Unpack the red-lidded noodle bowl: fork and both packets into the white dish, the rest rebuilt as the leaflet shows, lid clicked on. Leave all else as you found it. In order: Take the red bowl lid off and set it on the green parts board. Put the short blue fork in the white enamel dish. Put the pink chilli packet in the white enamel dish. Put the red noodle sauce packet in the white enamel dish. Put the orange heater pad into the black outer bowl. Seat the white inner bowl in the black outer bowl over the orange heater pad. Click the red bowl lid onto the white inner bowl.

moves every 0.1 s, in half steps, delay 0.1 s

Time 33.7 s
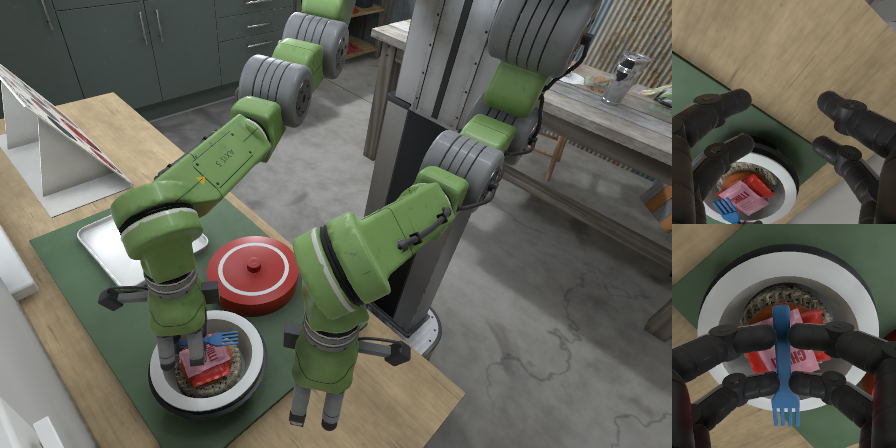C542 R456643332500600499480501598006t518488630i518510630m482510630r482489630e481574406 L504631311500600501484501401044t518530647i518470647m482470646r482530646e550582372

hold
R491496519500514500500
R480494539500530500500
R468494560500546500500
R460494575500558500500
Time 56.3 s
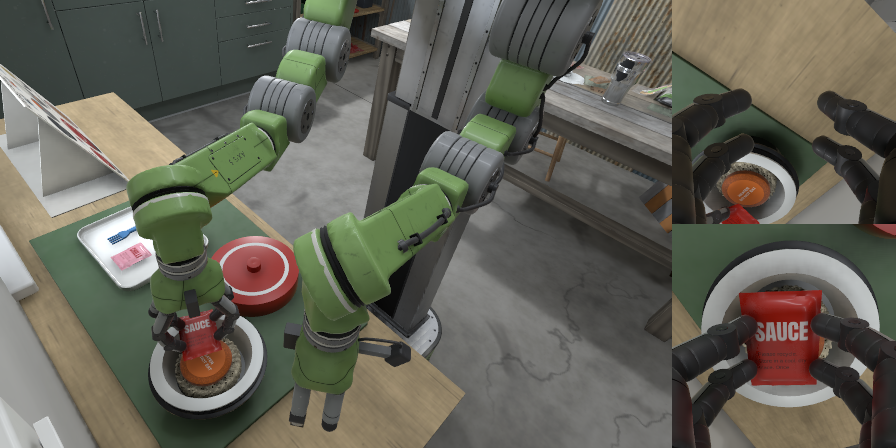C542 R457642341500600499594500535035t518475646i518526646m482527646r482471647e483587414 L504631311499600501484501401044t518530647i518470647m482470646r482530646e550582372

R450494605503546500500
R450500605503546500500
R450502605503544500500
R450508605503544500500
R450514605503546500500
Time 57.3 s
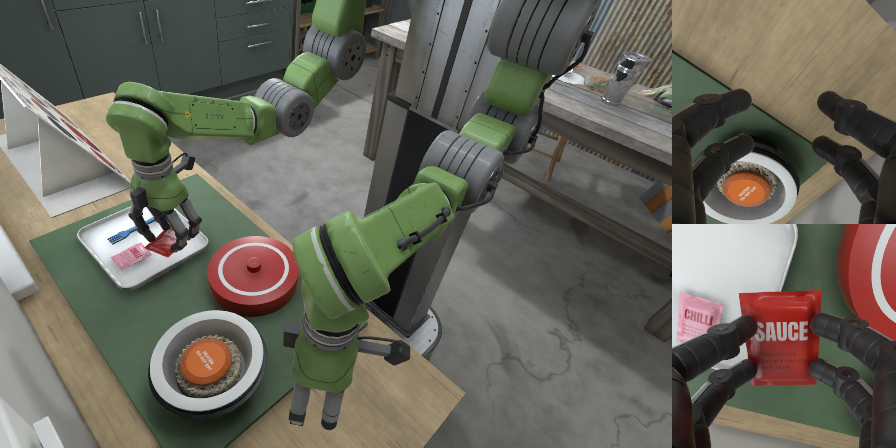C542 R431646393501600499590499457035t518475646i518526646m482527646r482471647e481603448 L504631311500600501484501401044t518530647i518470647m482470646r482530646e550582372

R459528590503546500500
R471548566501528501500
R484566537501510501500
R495570514
R499558504
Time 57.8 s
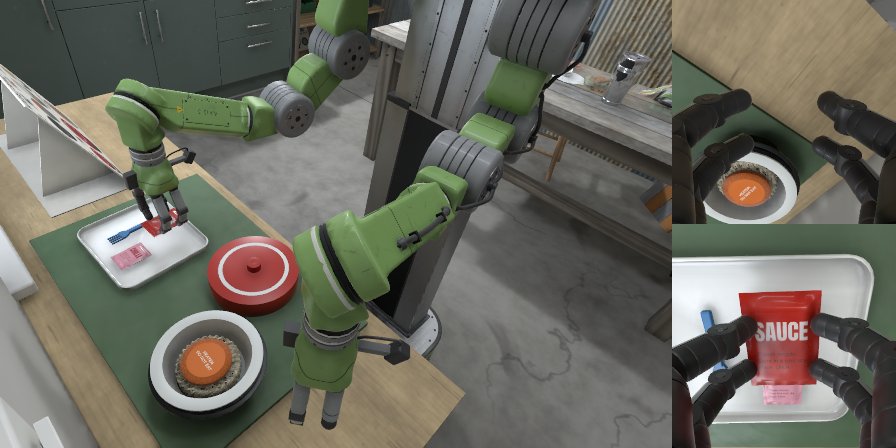C542 R421656412501600500573499432035t518475646i518526646m482526646r482471647e481610457 L504631312500600501484501401044t518530647i518470647m482470646r482530646e550582372

R501542501
R503528500t500504499
R503512500t500499500i500496499m500496499r500507498
Rt500491501i500506500m500506500r500497499
R501504501t500486502i500513501m500513501r500490500
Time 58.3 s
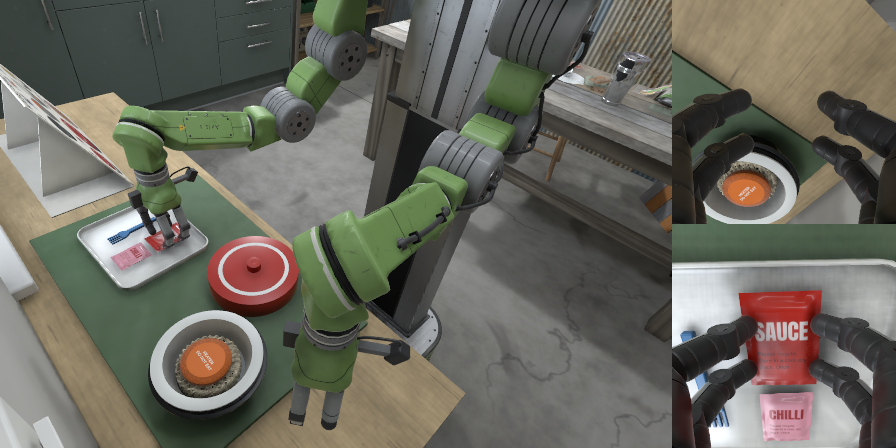C542 R421666412500600500574500432035t518475645i518526646m482527646r482471647e482612457 L504631311500600501484501401044t518530647i518470647m482470646r482530646e550582372

Rt500485501i500514501m500514501r500488500
Rt500489500i500510500r500488500
Rt500497500m500504500r500495500
Ri500503500r500499500
Rt500502500i500501500
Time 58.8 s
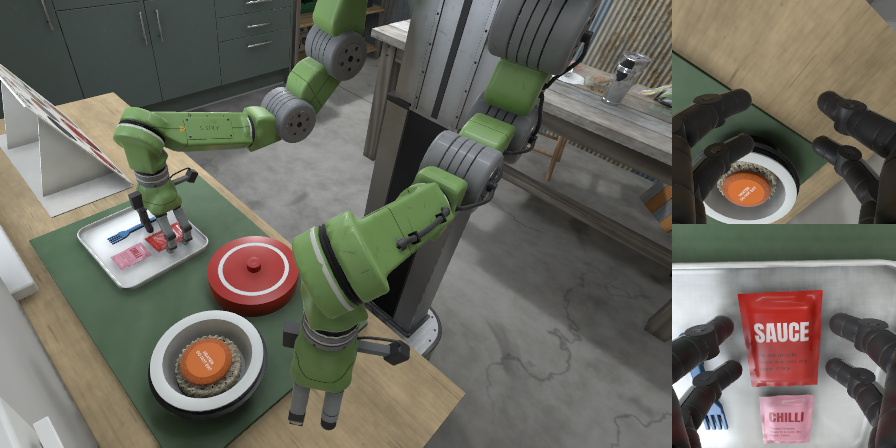C542 R421667412500600500574500432066t518458647i518540647m482540647r482459646e482613458 L504631311500600501484501401044t518530647i518470647m482470646r482530646e550582372

Rr500501500
Ri500499500
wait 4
R503500500
hold
hold
hold
R501478501
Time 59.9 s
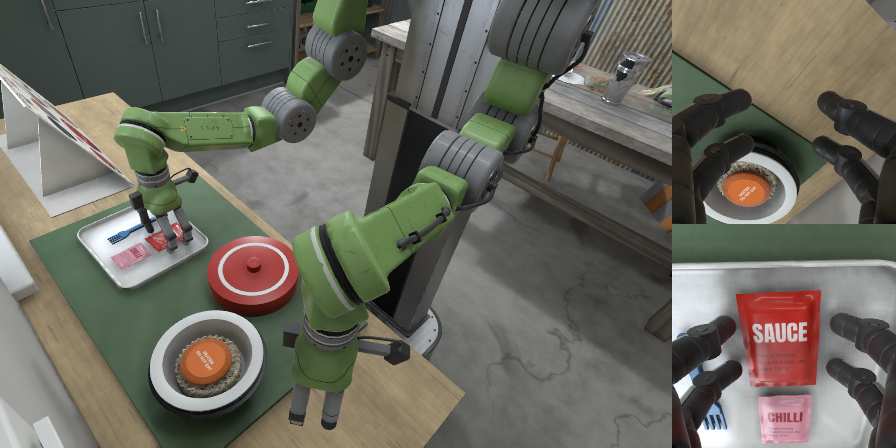C542 R421667412500600500574500432064t518460647i518540647m482540647r482459646e483613458 L504631311500600501484501401044t518530647i518470647m482470646r482530646e550582372

R503456497t500497500i500504500m500503500r500498500
R508436486500496500500t500492500i500509500m500508500r500493500
R515428473500490500500i500508500
R524418457500482500500
R531416441500480500500
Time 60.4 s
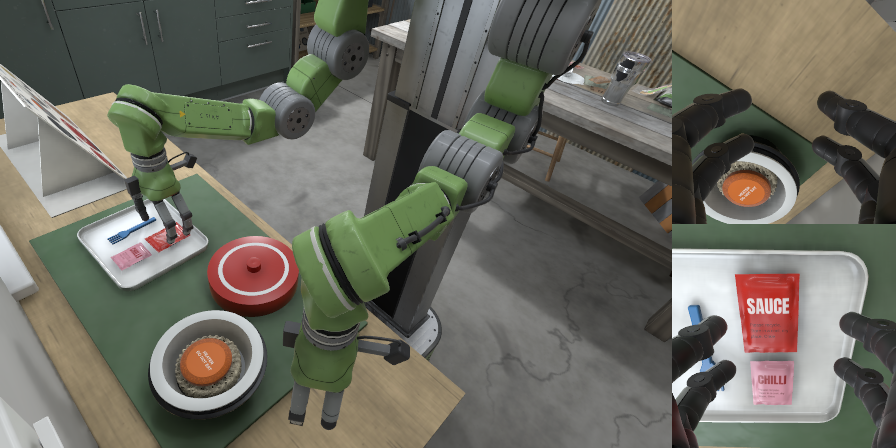C542 R423653408500600500577500436078t518453647i518547647m482547647r482454646e482609456 L504631312500600501484501401044t518530647i518470647m482470646r482530646e550582372

R539432424500478497500
R547456410500478497500r500499500
R552478401500480500500
R554492400500482500500
R554500400499482499500
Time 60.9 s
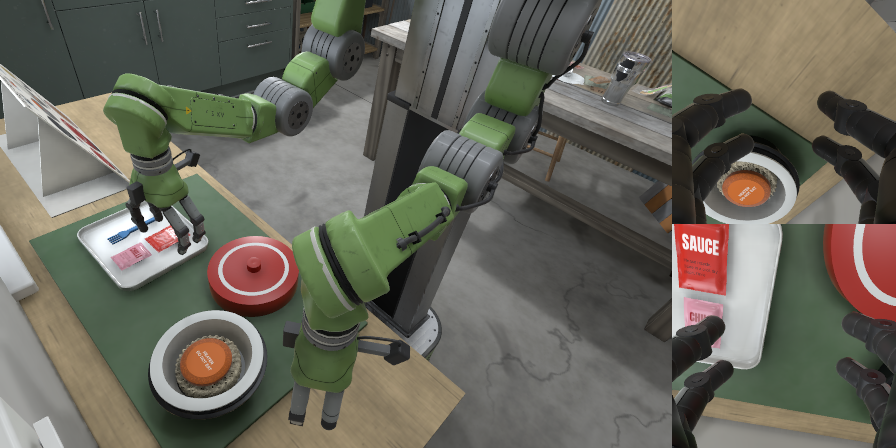C542 R435641386500600500587500451080t518452647i518548647m482548647r482452646e480601445 L504631311500600501484501401044t518530647i518470647m482470646r482530646e550582372

R552500398499482499500
R552500398497482500500
R554500397497482500500
R554500400497482500500
R554500400497482500500
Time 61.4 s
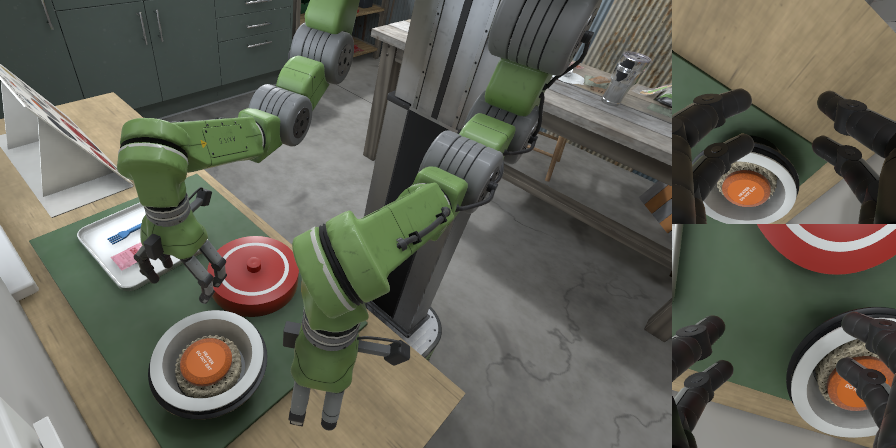C542 R449641359501600501594500467080t518452647i518548647m482548647r482452646e481597428 L504631311500600501484501401044t518530647i518470647m482470646r482530646e550582372

R550500404497482500500
R546500411497484500500
R536498430496488502500
R526498453494492500500
R514498477
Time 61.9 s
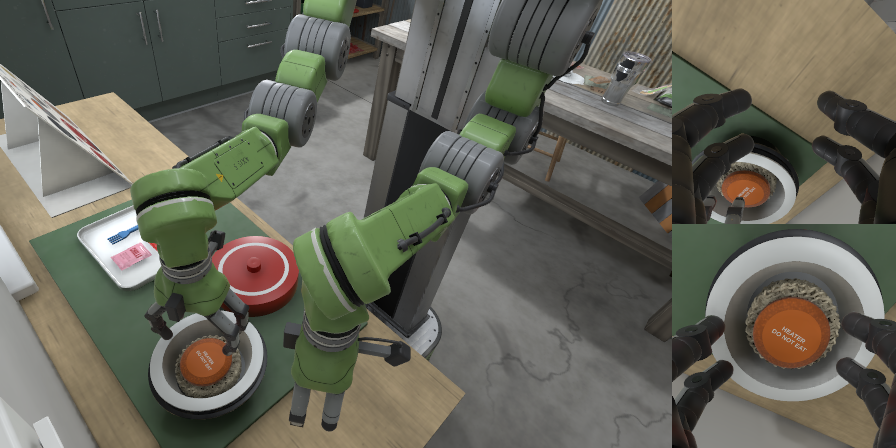C542 R460641336500600501598500480080t518452647i518548647m482548647r482452646e484586410 L504631311500600501484501401044t518530647i518470647m482470646r482530646e550582372

hold
hold
hold
R500500503500500500500
R500500503
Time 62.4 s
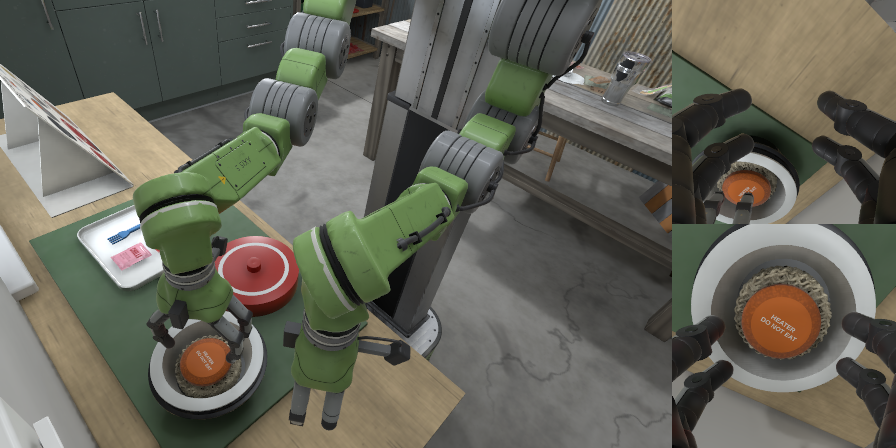C542 R461641334501600500598499481080t518452647i518548647m482548647r482452646e484585408 L504631311500600501484501401044t518530647i518470647m482470646r482530646e550582372

R499506501
R497522500
R496534499
R496540499501498501500
R497534500
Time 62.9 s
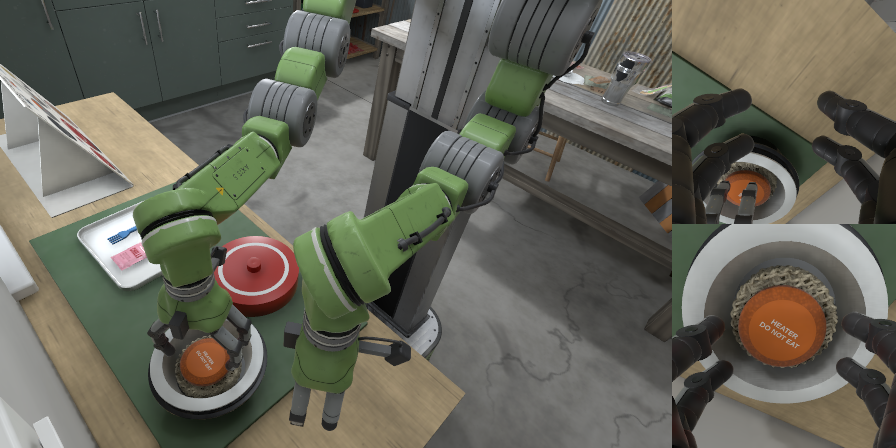C542 R461647334501600500598500481080t518452647i518548647m482548647r482452646e484585408 L504631311499600501484501401044t518530647i518470647m482470646r482530646e550582372

R499530501
R500524503
R500522503
R500516503
R500506503
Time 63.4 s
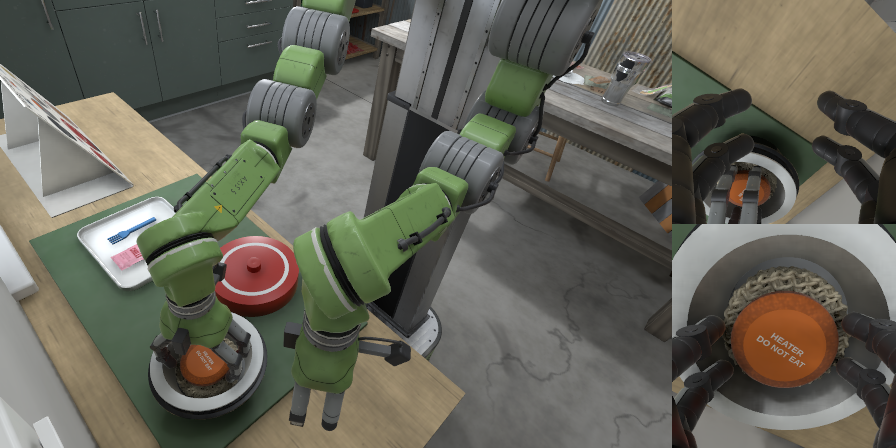C542 R461655333500600501598500482080t518452647i518548647m482548647r482452646e483584406 L504631311499600501484501401044t518530647i518470647m482470646r482530646e550582372

hold
Rt500503500i500497500m500497500r500503500
Rt500505500i500495500m500495500r500505500
Rr500505500
Rt500504500i500495500m500495500r500505500
Rt500504500i500495500m500495500r500505500
Rt500504500i500495500m500495500r500505500
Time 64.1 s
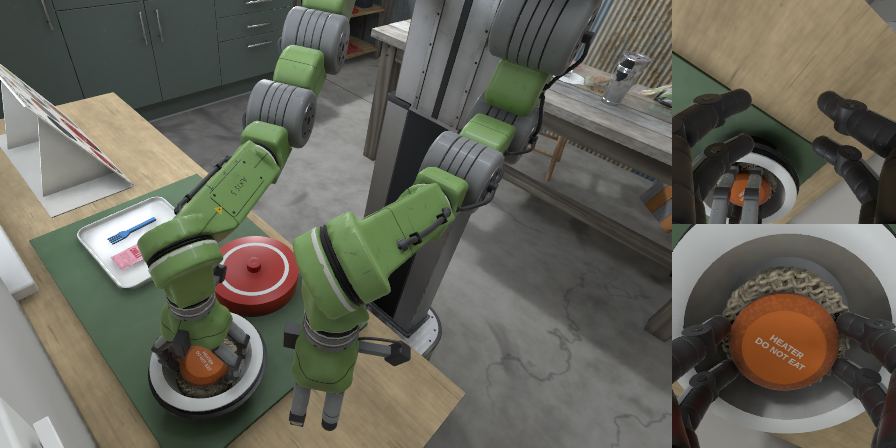C542 R460655333500600501598500482069t518457647i518543647m482543647r482458646e483584406 L504631311500600501484501401044t518530647i518470647m482470646r482530646e550582372

Rt500502500i500497500m500497500r500503500
Rt500505499i500491499m500491499r500508499
Rt500509499i500486499m500486499r500514499
Rt500510499i500485498m500485498r500515498
hold
R502490504
R502480504m500487499
R500468503
R500458503
R500454503
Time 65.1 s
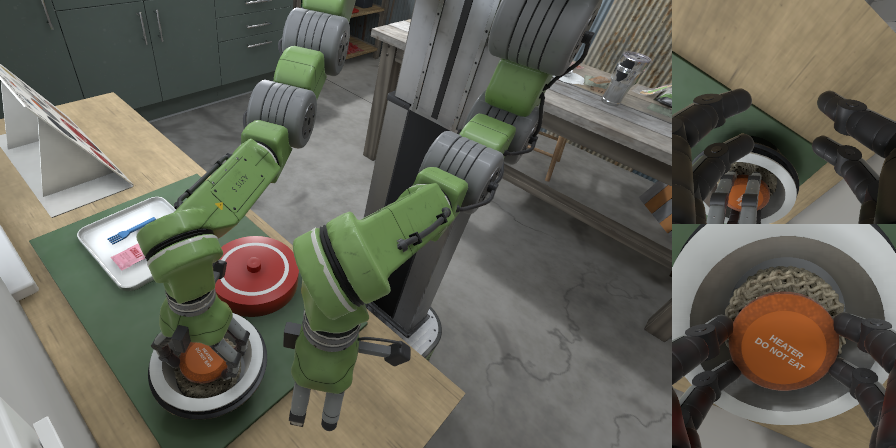C542 R460652333500600501598500482066t519459647i518541646m482541646r482459646e484585407 L504631311500600501484501401044t518530647i518470647m482470646r482530646e550582372

R500454503
R500470503
R502488504500500500500
hold
R500498503
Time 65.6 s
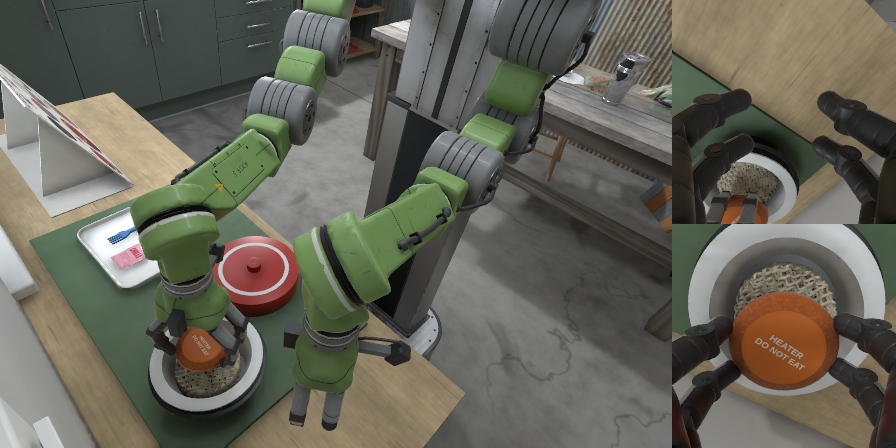C542 R461644333500600500598500482066t519459647i518541646m482541646r482459646e484584407 L504631311500600501484501401044t518530647i518470647m482470646r482530646e550582372

R497498506
R488496524
R479494549 L499498504t500503500i500497500m500497500r500503500
R465494577 L482500513499498499500t500509500i500491500m500492500r500509500
R455492597 L464504524499494499500t500514500i500486500m500486500r500514500
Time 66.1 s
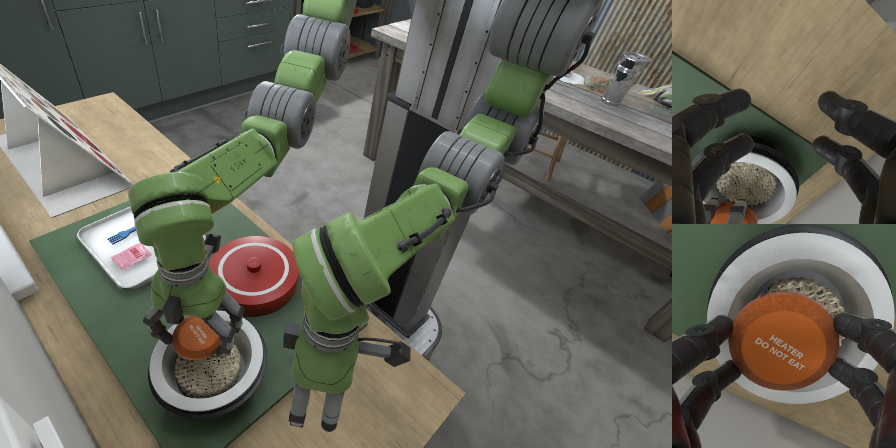C542 R457643339500600500598500482066t519459647i518541646m482541646r482459646e483587411 L504631311500600501485501401047t518532647i518468647m482468646r482531646e550582372

R445492610 L443508534500488500500t500517500i500483500m500483500r500517500
R442492613 L429510543500486500500t500517500i500482500m500482500r500518500
R444492615 L419512547499484501500t500517500i500482500m500482500r500519500
R445492613 L418514549499482501500t500515500i500482500m500482500r500519500
R445492610 L416514550499482501500t500518500i500482500m500482500r500518500
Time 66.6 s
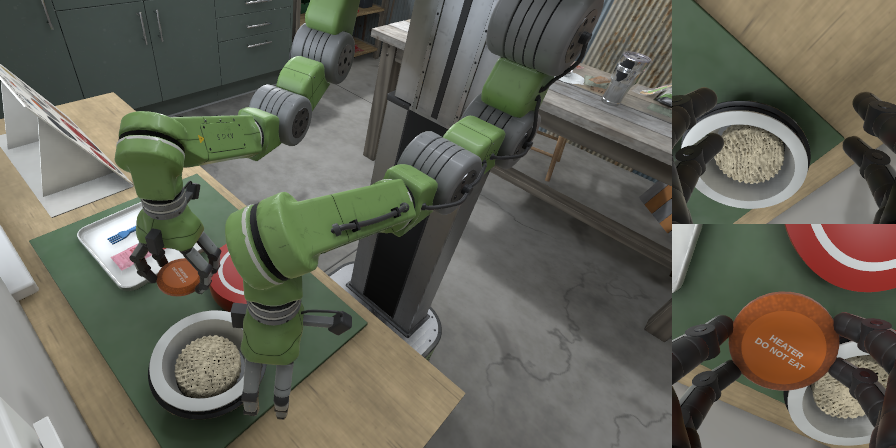C542 R443641367500600499598500482066t519459647i518541646m482541646r482459646e481598430 L487634321500600500496500400099t518558647i518443647m482443647r482557647e543584373

R449492603 L416514548500484500500t500511501i500486500m500486500r500514500
R460492583 L419512547501484501500t500506500i500492499
R472494559 L425512544500484503500t500505499r500502500
R485498533 L440510534500488503500t500503499
L457506525500492503500
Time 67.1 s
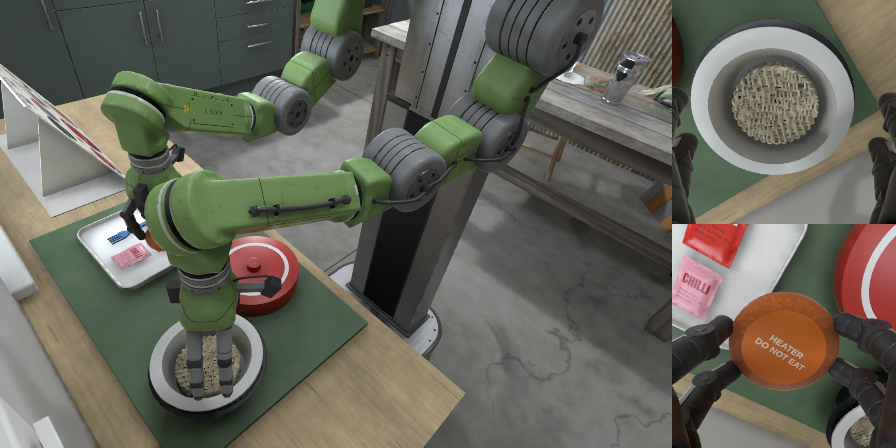C542 R432640388500600500598500482066t519459647i518541646m482541646r482459646e480600444 L466638332501600501511500401126t518574647i518426647m482426647r482574647e530585374

L479502513t500499500
L494500506499498501500
hold
hold
hold
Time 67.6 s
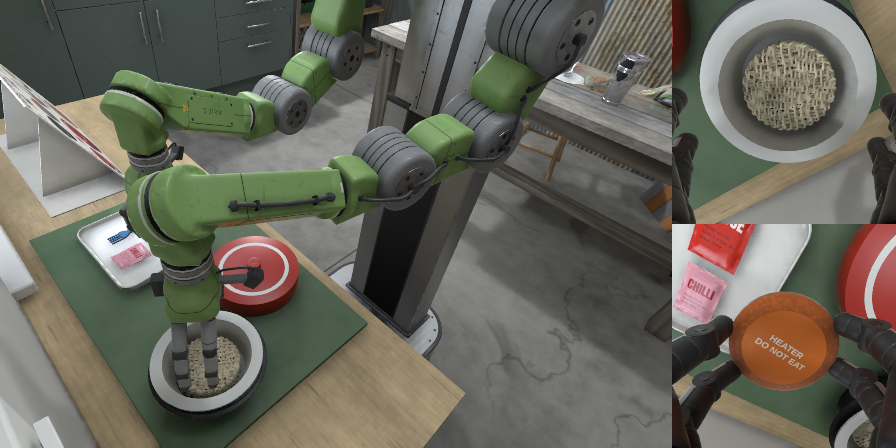C542 R432640388500600500598500482066t519459647i518541646m482541646r482459646e480600445 L461639335500600500514500401126t518574646i518426646m482426647r482574647e527585375

hold
L504500498
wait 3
Lt500502499i500498499m500498499r500502499
Lt500509495i500491496m500491495r500509495
Lt500518489i500481490m500481489r500519489
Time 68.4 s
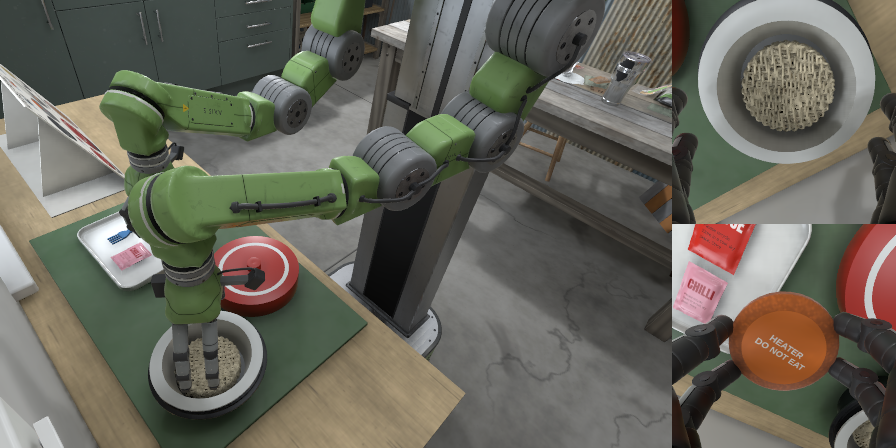C542 R432640388500600500598500482066t519459647i518541646m482541646r482459646e480600445 L461639334500600500514500401126t518575646i518425646m482425646r482575646e527585375

Lt500523484i500476485m500476485r500524485
Lt500518486i500480486m500480486r500520486
Lt500510491r500512491
hold
Lm500498498
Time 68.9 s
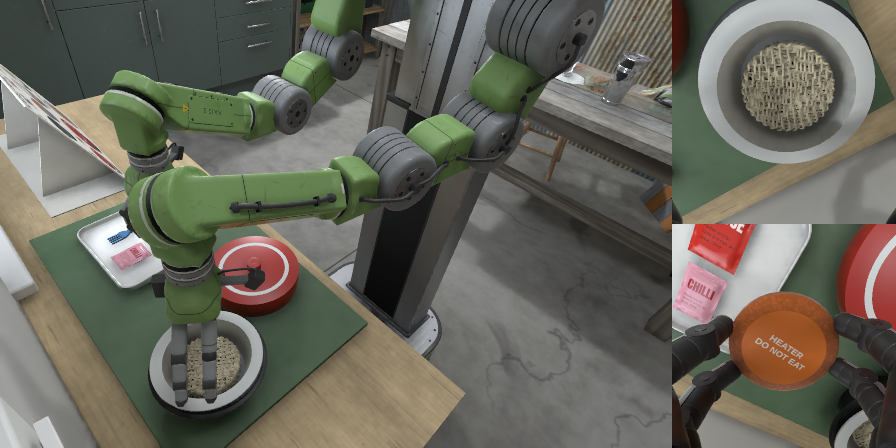C542 R432640388500600500598500482066t519459647i518541646m482541646r482459646e480600445 L461639334500600500514500401126t518601628i518398630m482399630r482601630e527585375

hold
L501508501
L503526500
L503540500
L501542499
L500540500
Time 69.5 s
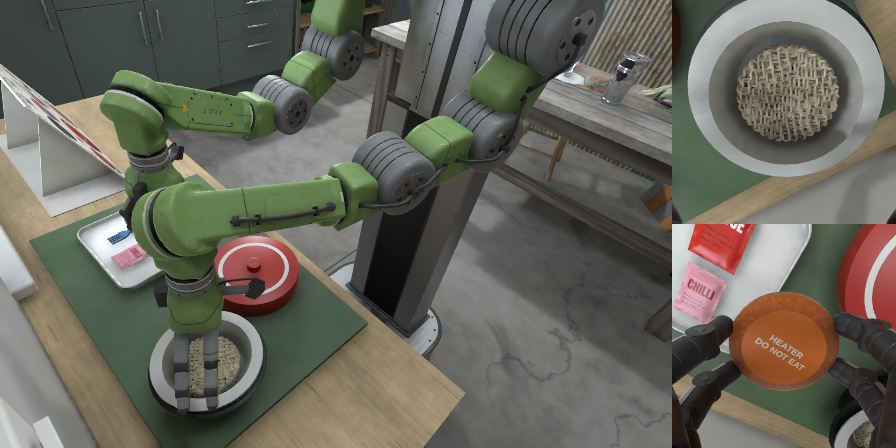C542 R432640388500600500598500482066t519459647i518541646m482541646r482459646e480600445 L461645334500600500514500401126t518601627i518398629m482399629r482602629e527587375

L501536501
L503534503
L503532503
L501524501
hold
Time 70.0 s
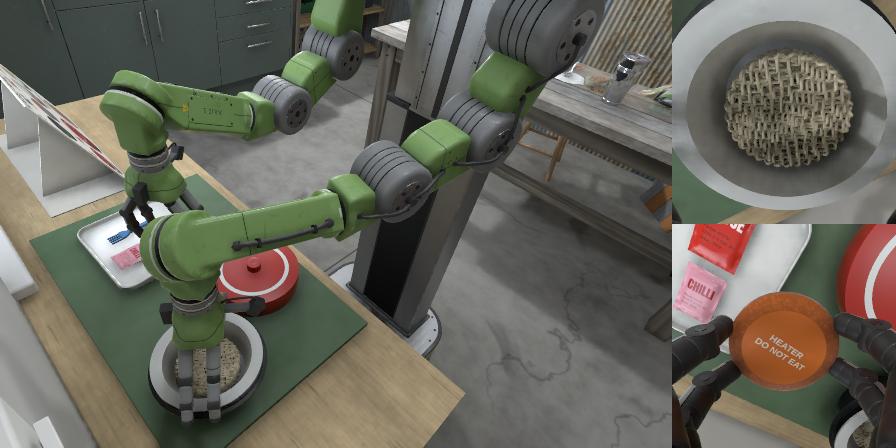C542 R432640388500600500598500482066t519459647i518541646m482541646r482459646e480600445 L461655334500600501514500401126t518601627i518398629m482399629r482602629e527591375

hold
hold
Lt500495504i500506503m500506503r500494503
hold
Lm500506503r500495503
Lt500494504i500506503m500505503r500494503
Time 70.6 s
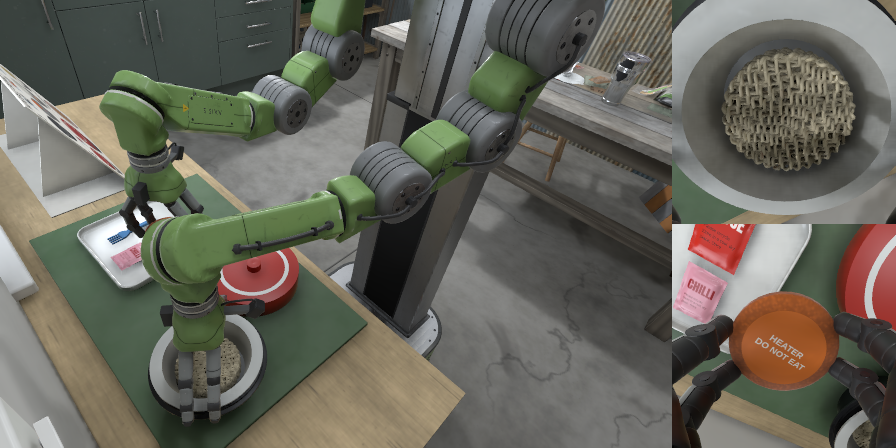C542 R432640388500600500598500482066t519459647i518541646m482541646r482459646e480600445 L461655334500600500514500401126t518598630i518402632m482405633r482596632e527592375

Lt500494505i500505504m500506504r500495504
Li500505504r500495504
Lt500497503i500505503m500505504r500500499
Lt500501500m500499500r500502498
Lt500498501i500506503m500503502r500499500
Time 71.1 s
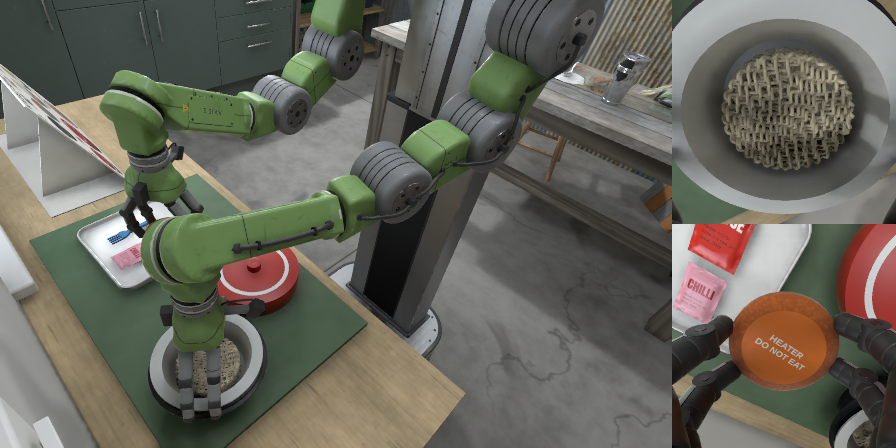C542 R432640388500600500598500482066t519459647i518541646m482541646r482459646e480600445 L461655334500600500514500401126t518591635i518409636m482410637r482592635e527592375

Lt500494503i500509505m500508504r500494504
L503500500t500492504i500511506m500510505r500492505
hold
L503496500t500494503r500494504
L503490500i500509505r500495503
L501478501m500507503
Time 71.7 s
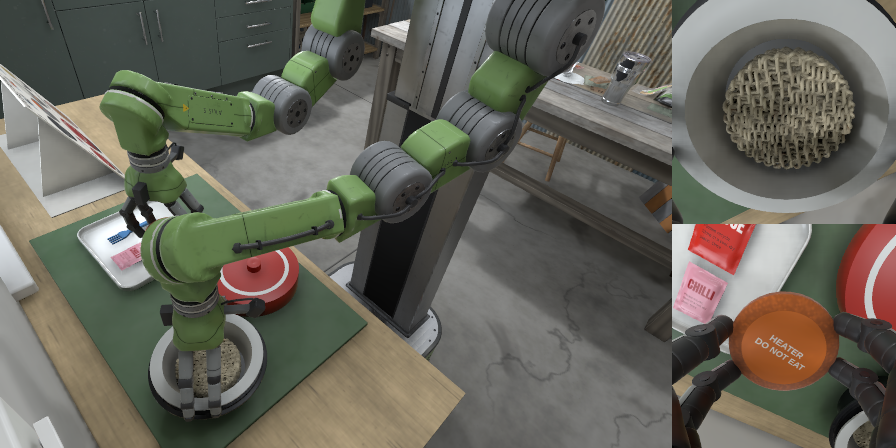C542 R432640388500600500598500482066t519459647i518541646m482541646r482459646e480600445 L461655334500600500514500401126t519590636i518413638m482413638r482591636e527591375

L501462501
L501452501
L501448501
L501448501
L501450501
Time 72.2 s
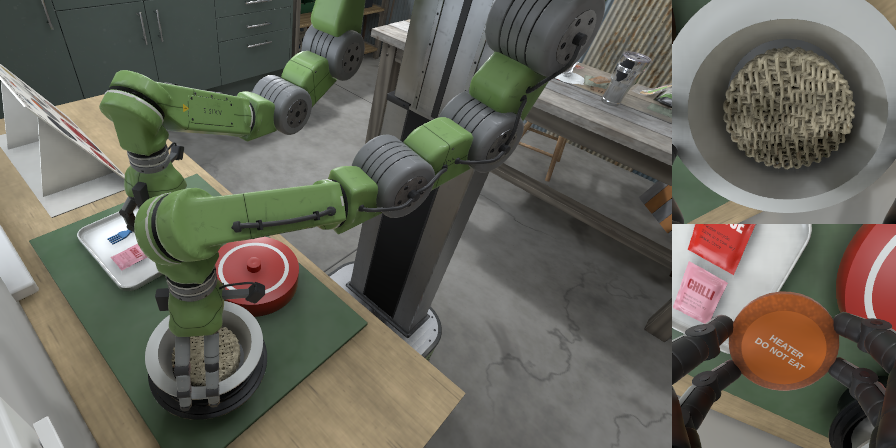C542 R432640388500600500598500482066t519459647i518541646m482541646r482459646e480600445 L461645334500600500514500401126t519589636i518414639m482415639r482590636e527589375

L501464501t500495503i500506503r500495503
L503482500
hold
hold
hold
L521498509
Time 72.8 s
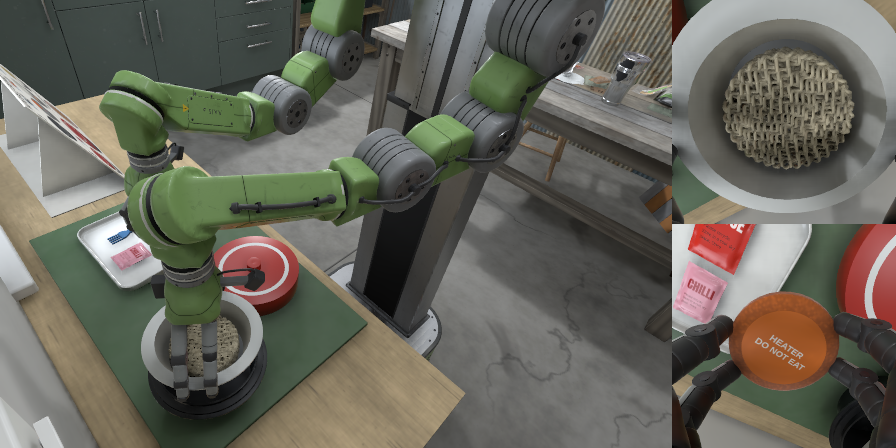C542 R432640388500600500598500482066t519459647i518541646m482541646r482459646e480600445 L461639334500600500514500401126t519588637i518414639m482415639r482590636e527586374

R504498498 L544498517
R512496484 L570500525i500505502
R525494465 L586498529
R537494447 L596500533
R545494432 L596502533
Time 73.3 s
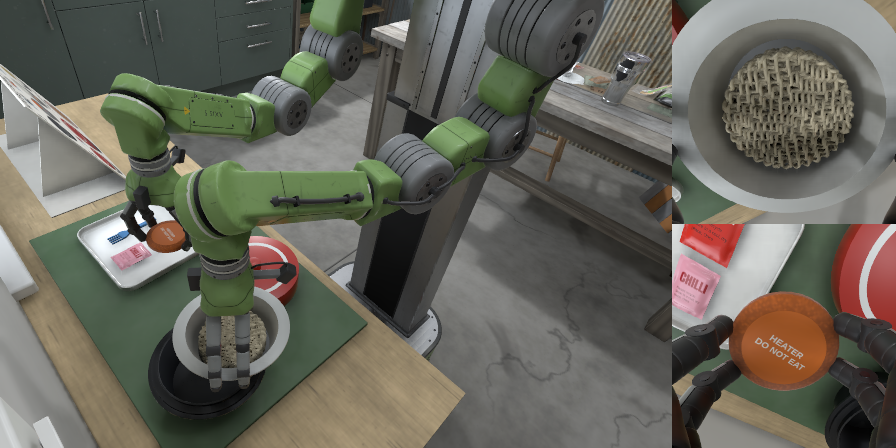C542 R434640385500600501598500482066t519459647i518541646m482541646r482459646e480600443 L474639339499600500514500401126t519588637i518414639m482415639r482589637e538591380

R548494427 L596502533
R547494424 L594502534
R547494424 L594500534e575502546
R549494425 L590500533e571496545
R549494425 L574500526
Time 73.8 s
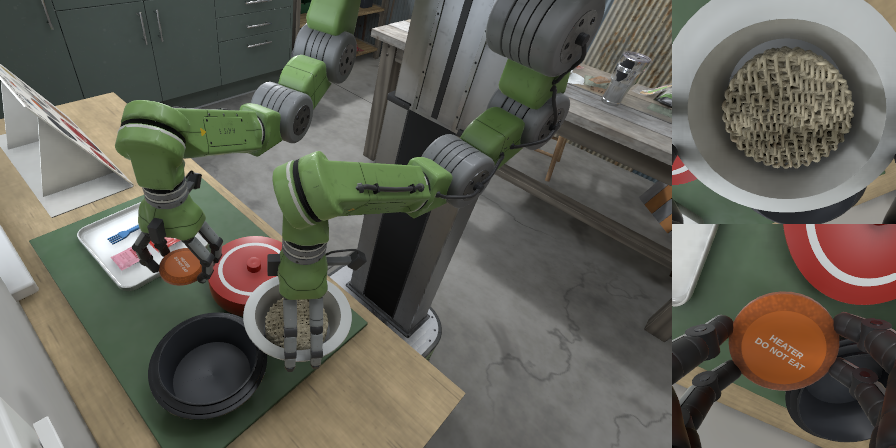C542 R446639366500600501598500482066t519459647i518541646m482541646r482459646e481597431 L498639347499600500514500401126t519588637i518414639m482415639r482589637e559595392

R549494425 L554502521
R546492425 L530500512
R542494430
R535496442
R529496458
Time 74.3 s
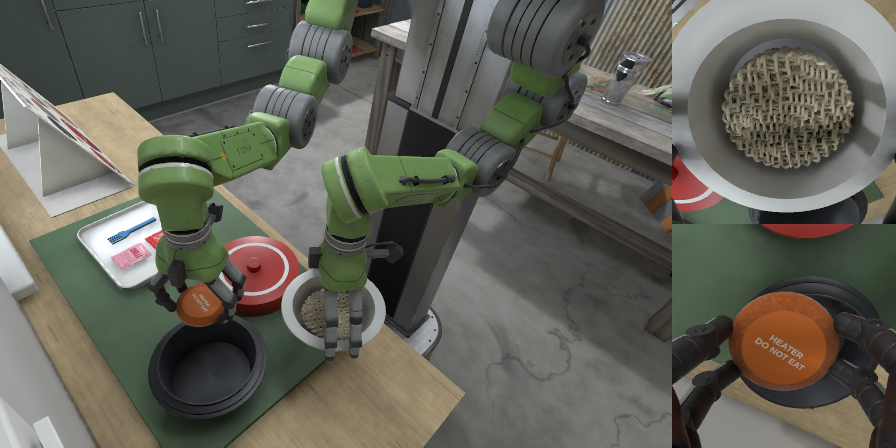C542 R459638346500600501598500482066t519459647i518541646m482541646r482459646e484591416 L510640351500600500514500401126t519588637i518414639m482415639r482589637e568595399

R516496480
hold
Lt500495503i500504502m500506503r500497502
hold
R499498501
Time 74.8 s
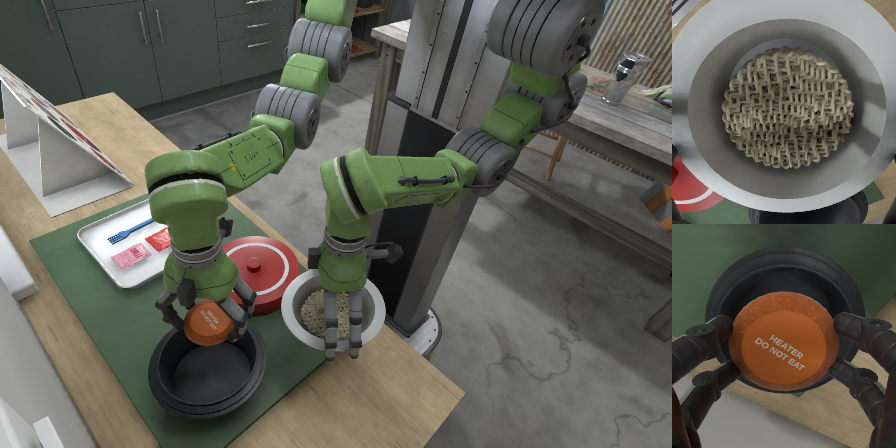C542 R463637340500600501598500482066t519459647i518541646m482541646r482459646e485589412 L510640351500600500514500401126t519588637i518414639m482415639r482590637e568594399

hold
L500500503
hold
hold
hold
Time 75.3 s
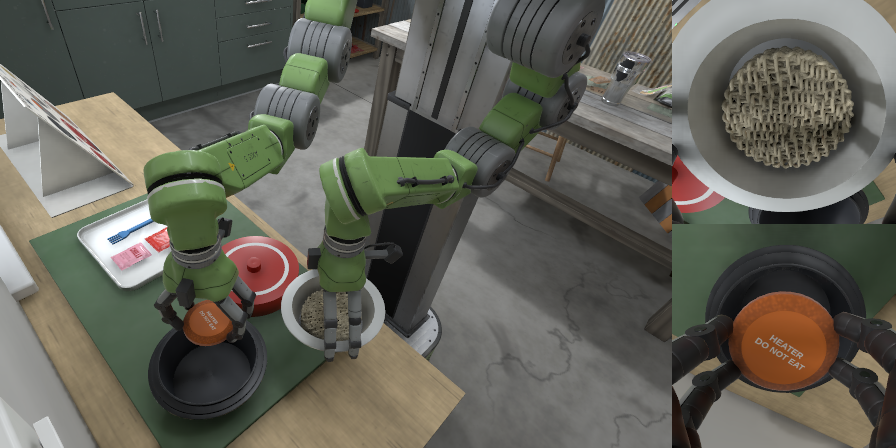C542 R462637340500600501598500482066t519459647i518541646m482541646r482459646e485589412 L510640351500600500514500401126t519588637i518414639m482415639r482590637e568595399

R498518493497500500500
R495540482
R495562479496500502500
R495570479
R497576489 L500498503
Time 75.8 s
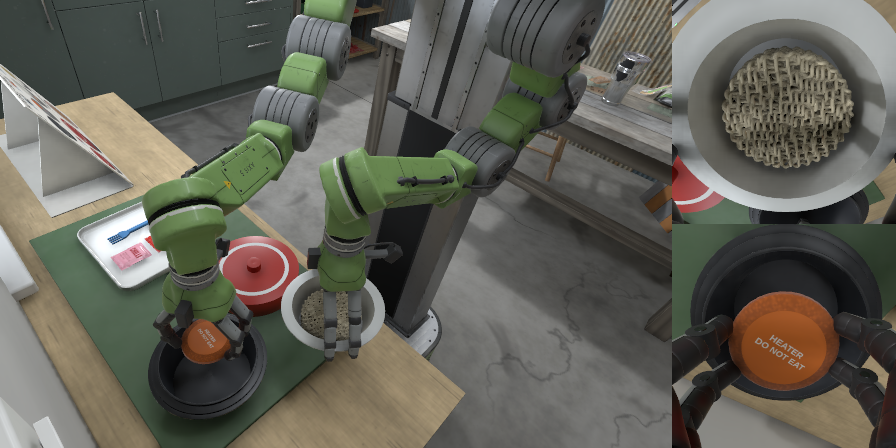C542 R461647336499600499598500482066t519459647i518541646m482541646r482459646e485589411 L510640351500600500514500401126t519588637i518414639m482415639r482590637e568595399

R498572496
R500566503
R502552504
R502538504
R501524501t500507499i501490499m501490499r501511499
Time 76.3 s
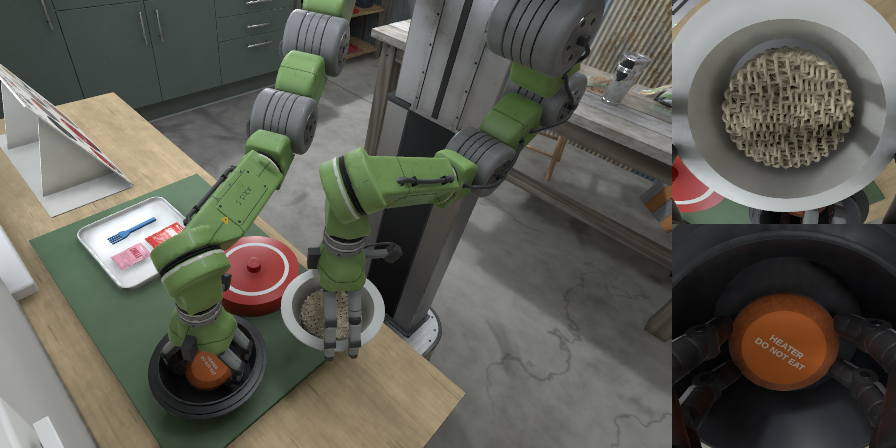C542 R461664335499600499598500482066t519459647i518541646m482541646r482459646e484589409 L510640351500600500514500401126t519588637i518414639m482415639r482590637e568595399

R500512503t500502500i500497500m500497500r500504500
Rt500499500i500501500m500501500r500499500
Rt500499500i500501500m500501500r500499500
R500498503t500498500i500501500m500502500r500498500
Rt500498500i500502500m500502500r500498500
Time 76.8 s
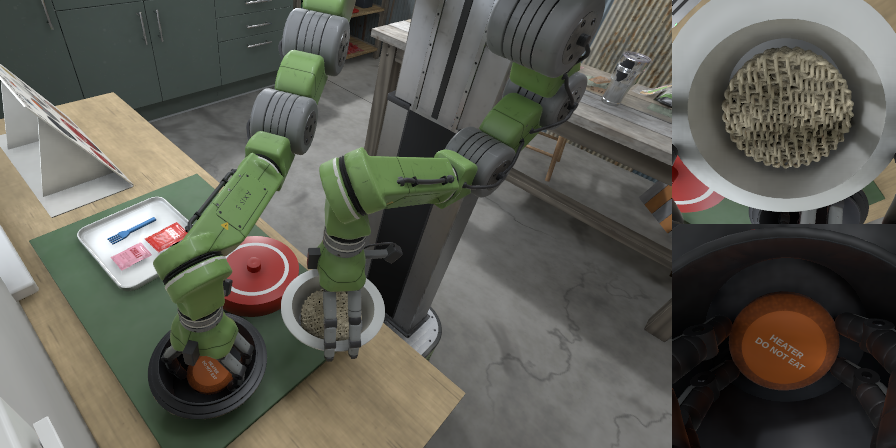C542 R461666335499600498598500482070t519457647i518543647m482543646r482457646e484589409 L510640351500600500514500401126t519588637i518414639m482415639r482590637e568595399

Rt500498500i500502500m500502500r500498500
hold
Lm500507503r500498501
Rt500499500
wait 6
R499482504t500505500i500495500m500495500r500505500
R499464504
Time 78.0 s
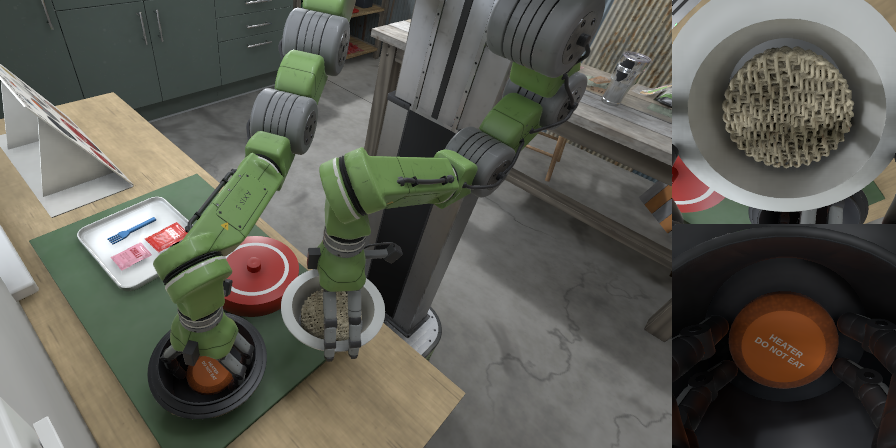C542 R461666335499600498598501482074t519455647i518545647m482545647r482456646e484589409 L510640351500600500514500401126t519588637i518414639m482416639r482590637e568595399

R500446503t500505500i500495500m500495500r500505500
R503432506i500496500m500496500r500504500
R503420514t500506499i500490499m500490499r500510499
R505418530t500504500i500496500m500496500r500504500
R513440565t500509500i500492500m500492500r500507500
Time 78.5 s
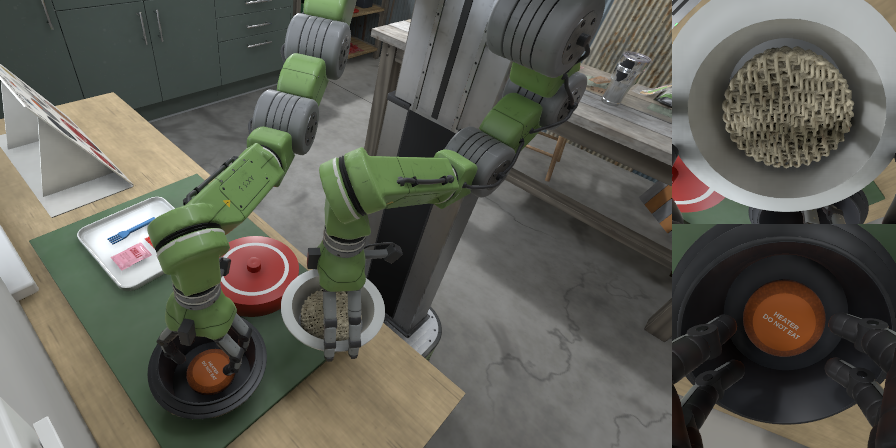C542 R461652336499600497598501482060t519461646i518537646m482537646r482463646e485591411 L510640351500600500514500401126t519588637i518414639m482416639r482590637e568595399

R520466598t500510501 L496498502
R523484618504500498500t500505500r500505500 L479496496
R524486620t500505500i500495500m500495500r500505500 L457496490
R524490620t500501500i500499500m500499500r500501500 L434496479
R523492618t500505499i500495499m500495499r500505499 L417498471
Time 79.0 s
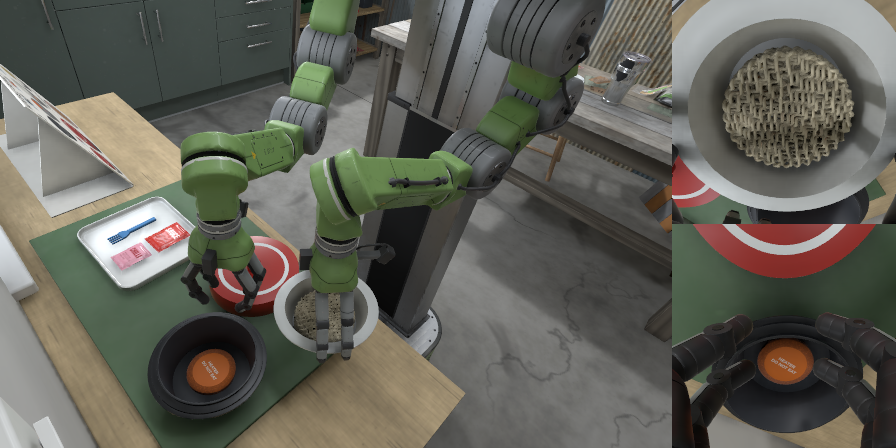C542 R466642359499600497598500482041t519472647i518529646m482529646r482471646e490603431 L505640350500600501514501401126t519588637i518414639m482416639r482590637e564594396

R523494613t500501500i500498500m500498500r500502500 L409496469
R523498601507500498500t500503500i500496500m500496500r500504500 L407496470
R516514573t500499501i500500501m500500501r500500501 L409494471t499494503
R510528542504500498500t500499500 L410494470
R502524518 L410496470
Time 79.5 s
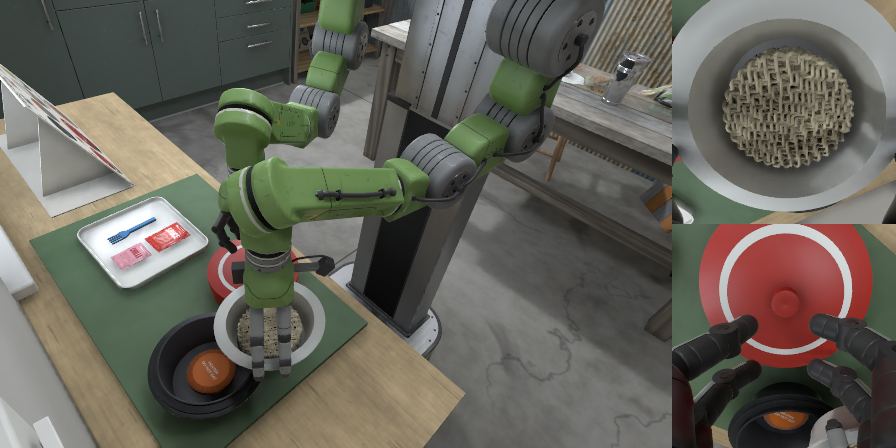C542 R471641385499600499598500482034t519475647i518525646m482525646r482475646e497607453 L483640342501600501514501401126t519588637i518414639m482416639r482590637e544592384

R502512507 L413496470
R501502501 L427496475
L447494483
L473496494
L492496500
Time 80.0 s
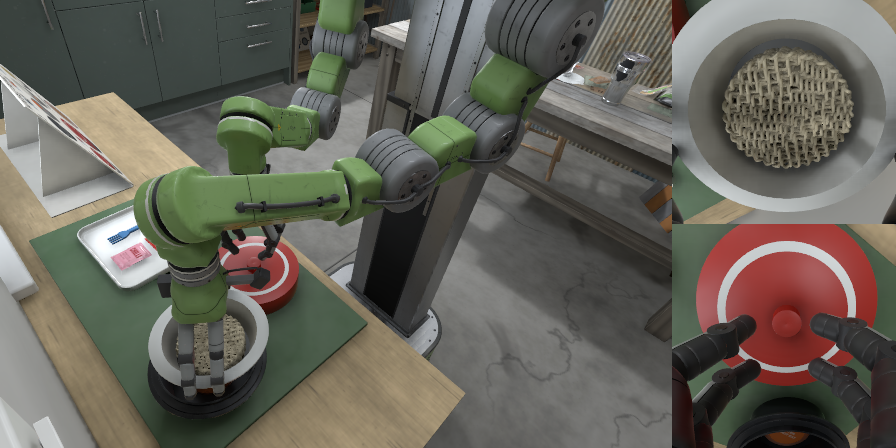C542 R471645387500600500598500482036t519474646i518526647m482526647r482474647e497609455 L462639335501600501514501401126t518588637i518414639m482416639r482590637e527586375

L501498501
hold
hold
L501498501499500501500
R500500500 L501498501
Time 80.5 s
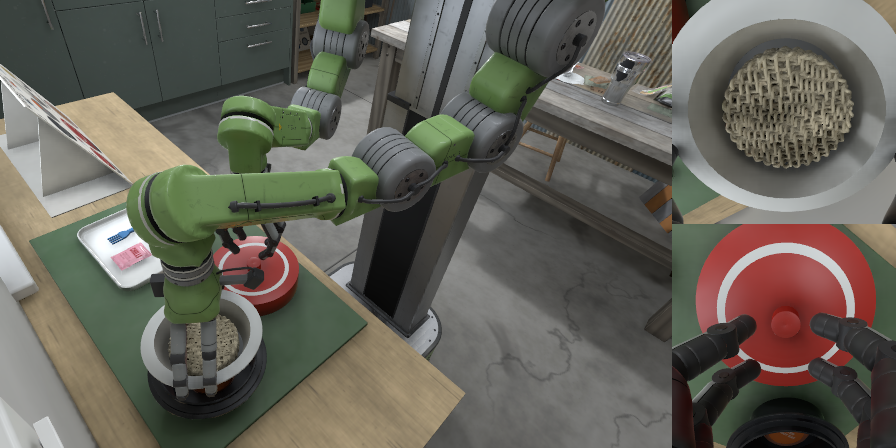C542 R471645388500600500598500482036t519474646i518526647m482526647r482474647e497609455 L461639334500600500514500401126t518588637i518414639m482416639r482590637e526586374

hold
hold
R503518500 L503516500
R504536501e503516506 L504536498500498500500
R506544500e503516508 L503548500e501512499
